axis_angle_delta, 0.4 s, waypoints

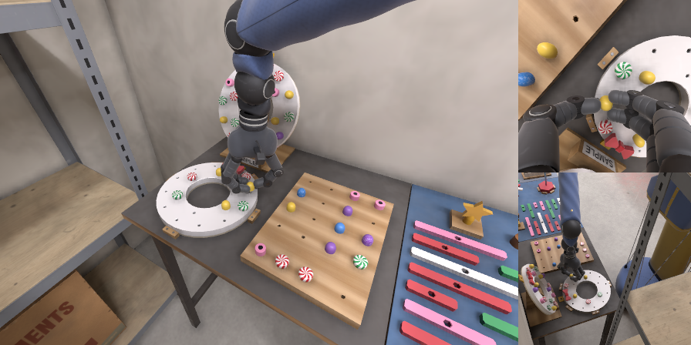R 779 88 841, -2 5 -100, -58 82 5, 9, tips 0 -17 158, 15 15 160, -15 15 160. Base. Camera 366 -138 1263, 70 34 -62, 43 -90 -1

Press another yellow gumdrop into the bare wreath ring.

position: 0.1 0.0 -0.8; rotation: 0.49 -0.86 0.13 0.1; gripper: 0.0; thumb: 0.0 0.3 -0.1; index: 0.0 -0.5 -0.2; middle: 0.0 -0.4 -0.2
base: 0.0 0.0 0.0
